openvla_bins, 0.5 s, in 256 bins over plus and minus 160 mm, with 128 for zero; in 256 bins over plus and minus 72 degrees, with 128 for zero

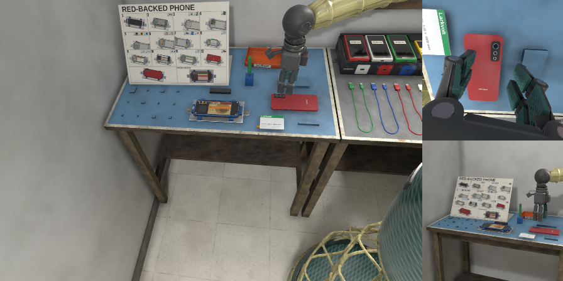R 268 -202 962, 9 59 80, 37 -77 52, 62. Base. Camera 1585, -9 -59 -81

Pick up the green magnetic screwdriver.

66 62 119 134 163 176 90 128 128 128
